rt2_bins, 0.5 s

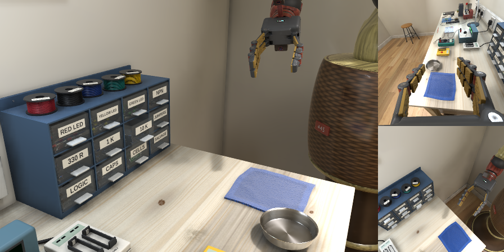R 428 87 260, 51 75 -42, 79 -60 -10, 76. Camera 824 762 404, -26 -89 -36, -96 28 1

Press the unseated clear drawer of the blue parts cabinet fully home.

0 172 132 105 91 174 84 237
